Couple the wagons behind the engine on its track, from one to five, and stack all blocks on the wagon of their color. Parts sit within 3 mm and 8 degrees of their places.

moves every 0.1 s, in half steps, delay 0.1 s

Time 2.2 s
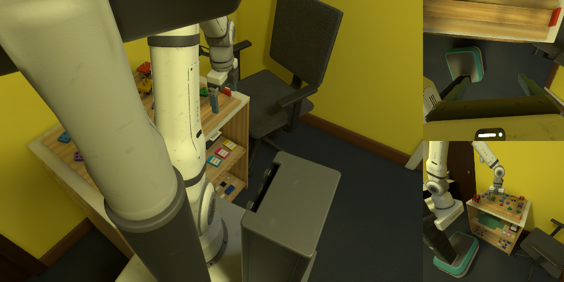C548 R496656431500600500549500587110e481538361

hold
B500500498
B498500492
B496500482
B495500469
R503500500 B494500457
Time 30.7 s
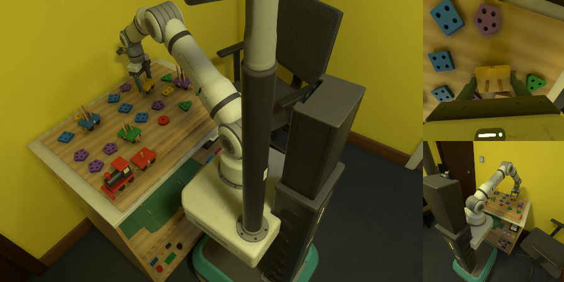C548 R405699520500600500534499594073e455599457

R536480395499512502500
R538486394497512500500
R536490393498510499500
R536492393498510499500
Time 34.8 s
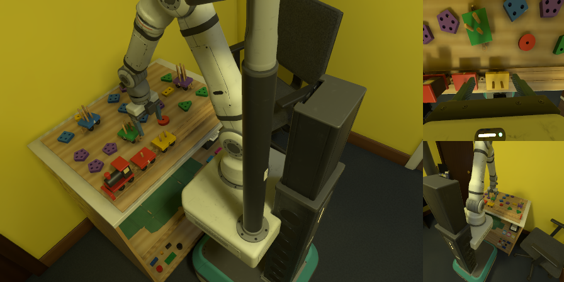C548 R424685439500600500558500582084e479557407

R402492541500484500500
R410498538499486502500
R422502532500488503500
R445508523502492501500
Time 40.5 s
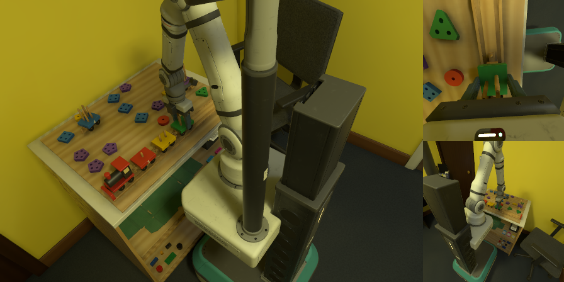C548 R453702454500600500578500437059e481560422

hold
R500500500500500500515
hold
hold
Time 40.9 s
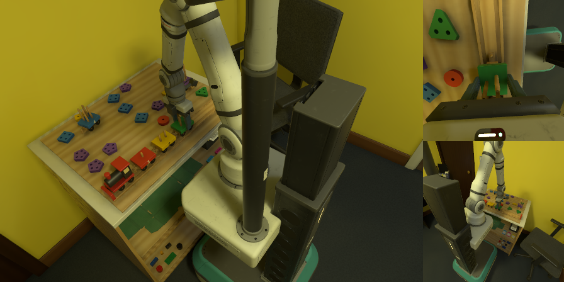C548 R452702454500600500578500437060e480561422

hold
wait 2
R500496500
R500474500
R499448502
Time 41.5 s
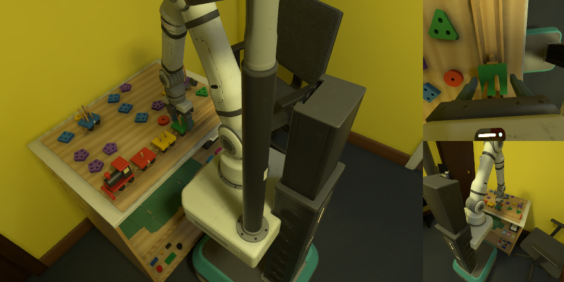C548 R452702454500600500578500437074e480561422

R492420501
R479406504500498500500
R450412508500496500500
R425432513500494500500
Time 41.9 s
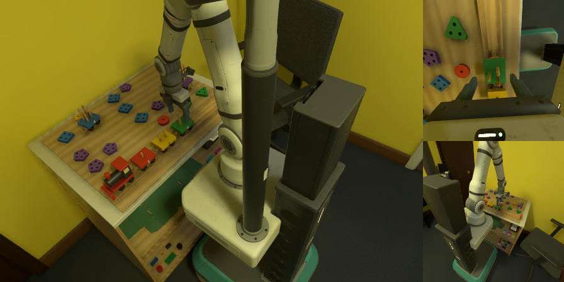C548 R451687454500600500578500437074e489556412

R402458518500494500500
R394478519500492500500
R391492520500492500500
R391500520500492500500
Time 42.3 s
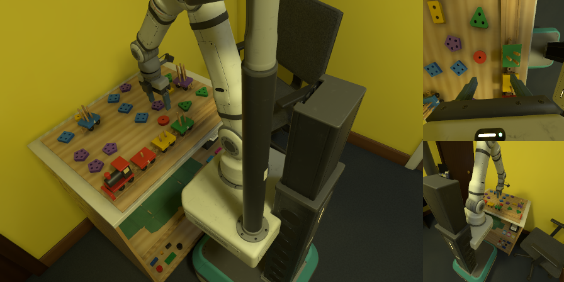C548 R432677457500600500581500441074e484557411

R391502520500494500500
R392504518499492502500
R391504517499492502500
R391504520500492503500
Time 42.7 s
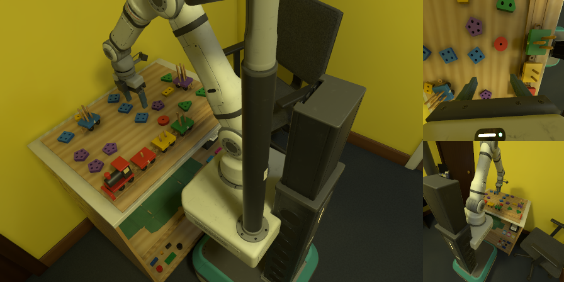C548 R410677461501600500584500446074e470563418

R391504520502492501500
R391502520502492501500
R391502520500494500500
R392504518499494502500
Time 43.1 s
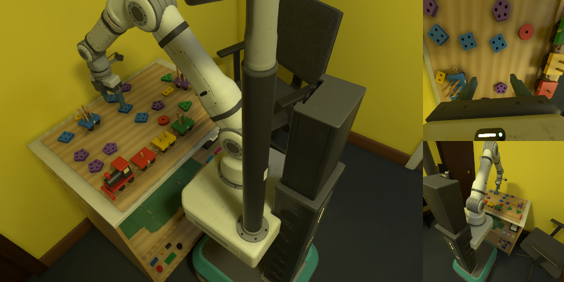C548 R387678465500600500587500450074e455573423

R392506518499492502500
R392506518502492501500
R401510517502494501500
R416512514502494501500
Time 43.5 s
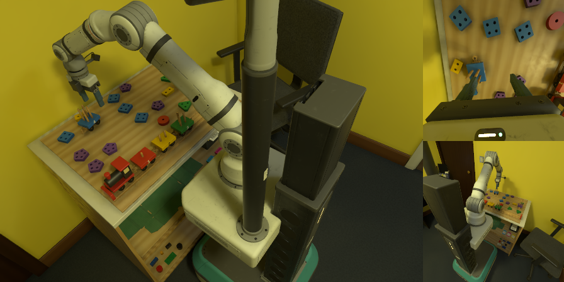C548 R365679468501600500589499455074e441587427

R443514510
R467512506
R485508503500498503500
hold
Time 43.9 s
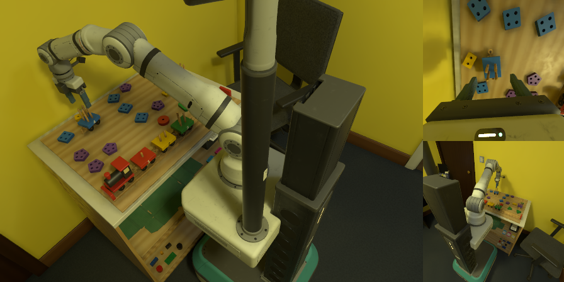C548 R352682470501600500590500457074e432600429

hold
hold
hold
hold
R502528501
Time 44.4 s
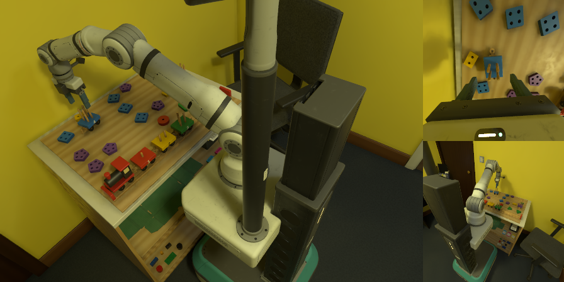C548 R351682470500600500591501458074e431600429

R500560503498500499500
R500588503
R500592500
R503574500
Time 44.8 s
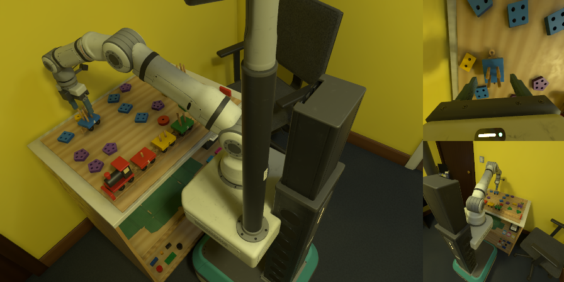C548 R351693471500600500591500458074e429605431

R501550498
R500524500
R500508500
hold
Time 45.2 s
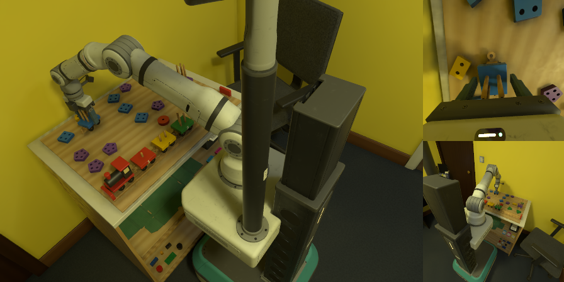C548 R351704471500600500591500458074e427610432

hold
R500498500500502500460
R500498500500502500460
R500498500500500500460
hold
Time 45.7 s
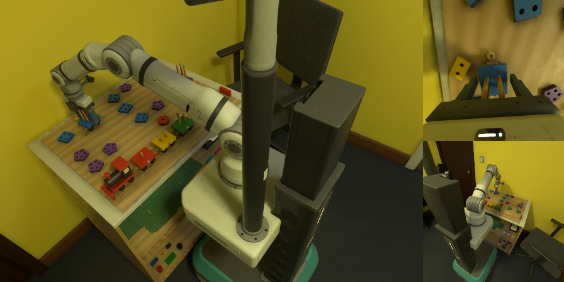C548 R351704471500600500590500457074e427610432

R501500498500500500460
R501500498500500500490
R500500500500500500490
R500500500500500500490
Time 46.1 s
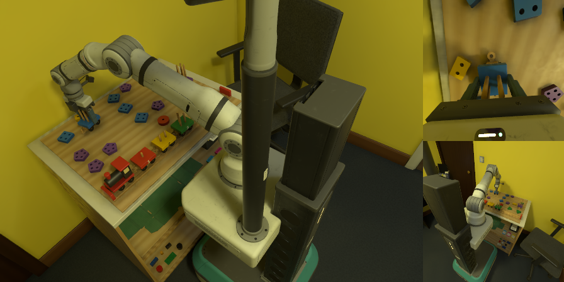C548 R351704471500600500591500458059e427610432

R508492499500494500500
R524476499500482500500
R550464502500466500500
R578464502500446500500
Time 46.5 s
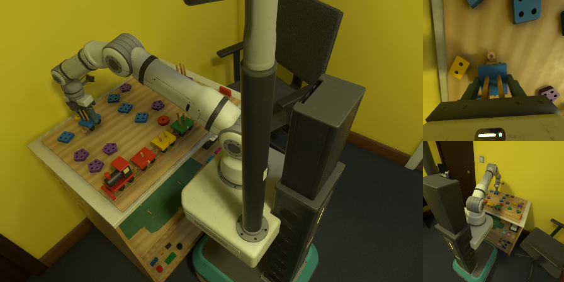C548 R353703471500600500593500463059e429607432

R597472502500432500500
R604478499500426500500
R605480501501426498500
R604484502501428498500
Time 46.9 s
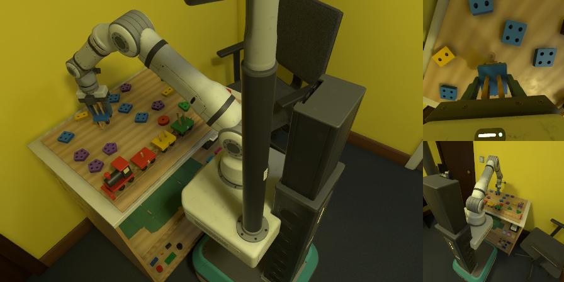C548 R371697471500600500600500506059e440590431

R604484502500428500500
R604484502498426499500
R602484501500426497500
R602484501501426498500
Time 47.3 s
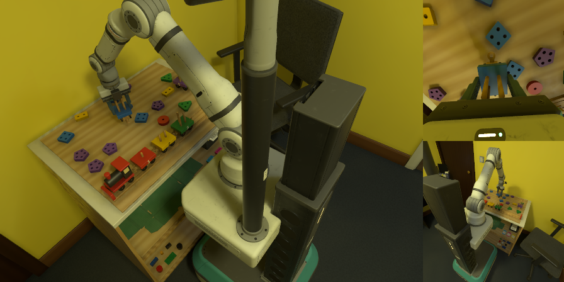C548 R393694472499600500584501555059e453578430

R602484501500426500500
R604484502500426500500
R602484501501428498500
R602484501501428498500
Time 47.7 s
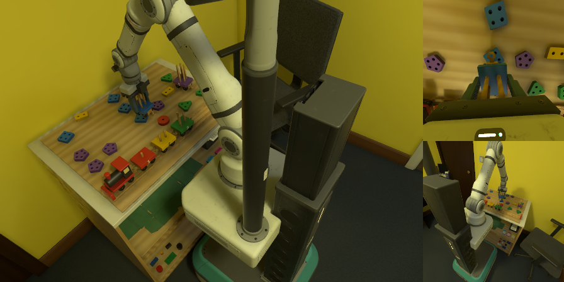C548 R414691472499600500544500590059e465569428

R602484501500426497500
R604486502500426497500
R604486502500426500500
R602488501500426500500
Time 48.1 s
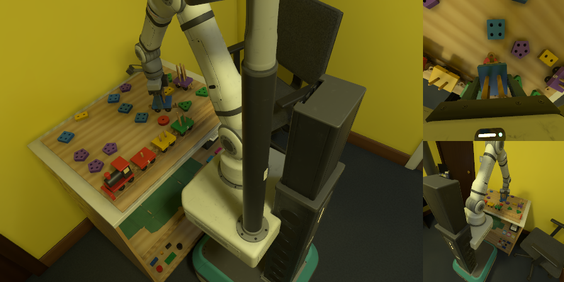C548 R435688473500600500494500600059e478562424

R602494501501426498500
R602502501501426498500
R595518500500432497500
R581536502500444497500
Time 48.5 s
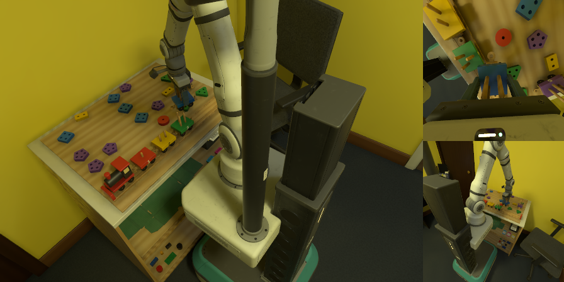C548 R456687473499600500445499583059e489558421

R553546502500460497500
R527540502500480500500
R510526500
R502512501500498500500
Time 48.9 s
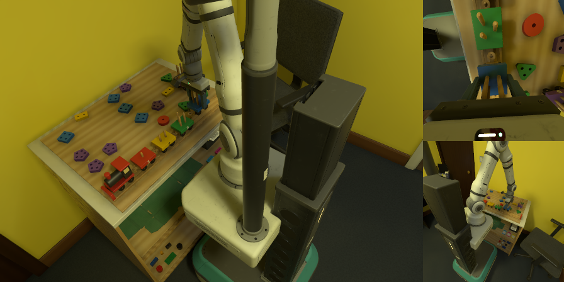C548 R469695474500600500423500564059e491560426

R500502500
hold
hold
hold
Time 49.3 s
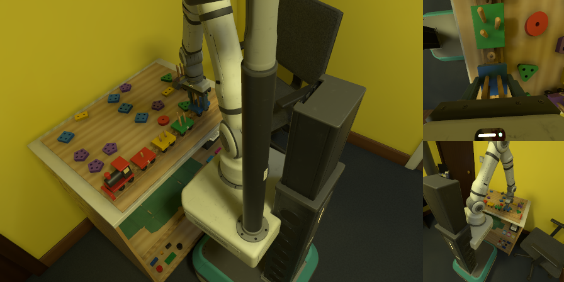C548 R469696474500600500422500563059e491560427

R498506499
R498514499
R497518500
R499518502
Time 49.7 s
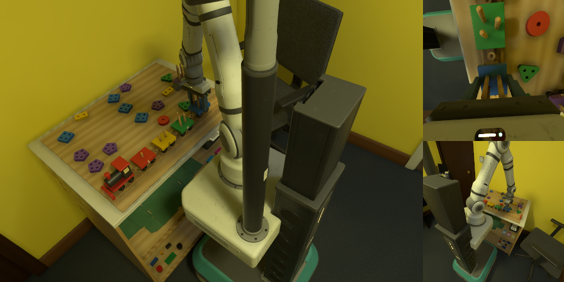C548 R469698474500600500422500563059e490561429

R500518500
R501518498
R501512498
hold
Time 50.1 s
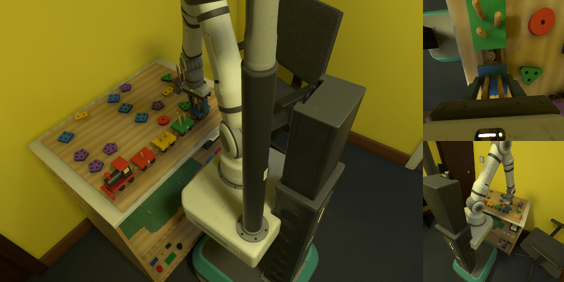C548 R469702473500600500422500563059e488563432

hold
R500500500500500500529
hold
hold
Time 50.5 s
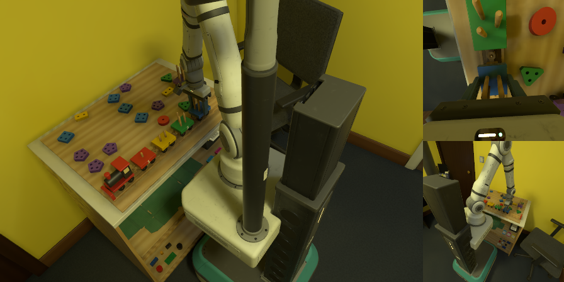C548 R469702473500600500422500563059e488563432

hold
hold
hold
hold
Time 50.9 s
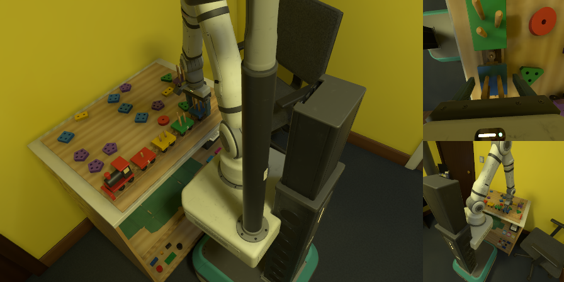C548 R469702473500600500422500563088e488563432

hold
R500496500
R500472500
R499442502
R498412506
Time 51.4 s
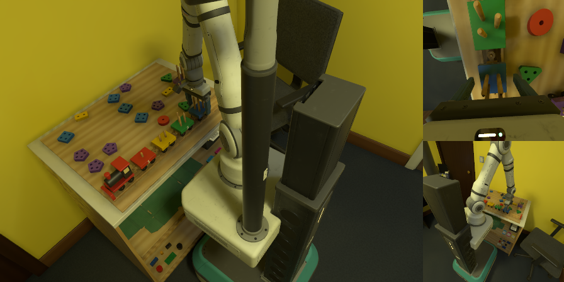C548 R469699474500600500422500563088e489562431

R494398513
R486404540500498500500
R476422568500496500500
R465450593500494500500
